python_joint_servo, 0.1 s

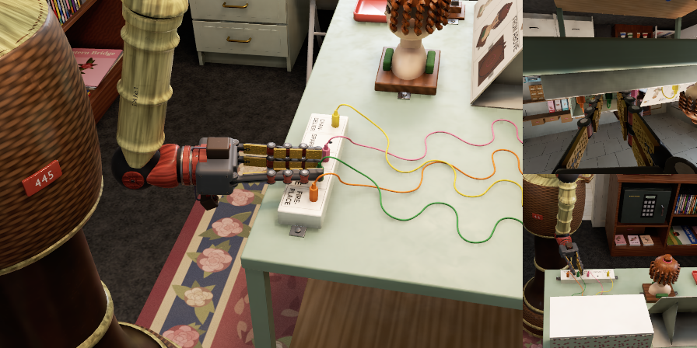R joints -40 50 82 64 1 -101 2, 415 326 57, 78 62 -8, -63 78 1, 26. Torso joints 409. Camera 905 -325 723, -52 57 -64, 77 63 -7
arm.servo_j([-0.692, 0.874, 1.430, 1.119, 0.015, -1.762, 0.028])
arm.gripper.move(0.026)
torso.move(0.409)

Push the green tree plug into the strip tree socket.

arm.servo_j([-0.690, 0.850, 1.431, 1.142, 0.012, -1.746, 0.033])
